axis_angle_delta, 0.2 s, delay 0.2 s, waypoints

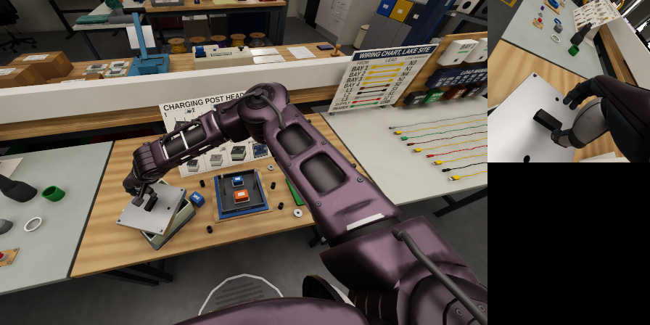R 438 215 160, 0 0 -100, 47 88 -1, 40, tips 13 13 104, 20 66 105, 6 66 105, -8 34 55, -18 33 50. Base. Head -13 52. Camera 125 -16 637, 61 -14 -78, -22 -98 0

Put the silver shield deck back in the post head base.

position: 0.1 0.5 -2.0; rotation: 0.10 -0.12 0.99 2.7; gripper: 4.0; thumb: 0.0 0.0 0.0; index: 0.0 0.0 0.0; middle: 0.0 0.0 0.1; ring: 0.0 0.0 0.0; little: 0.0 0.0 -0.1
base: 0.0 0.0 0.0
